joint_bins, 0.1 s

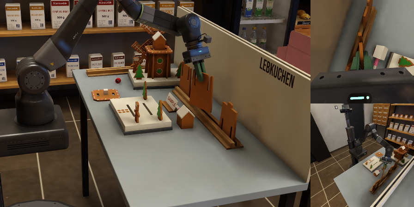R joints -2 47 64 -28 63 81, 712 -127 189, 17 -41 -90, -93 -38 0, 8. Torso joints 426. Base. Camera -9 -1570 775, 31 86 -40, 95 -32 4

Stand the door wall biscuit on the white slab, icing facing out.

127 123 136 129 119 117 18 128 128 128 128
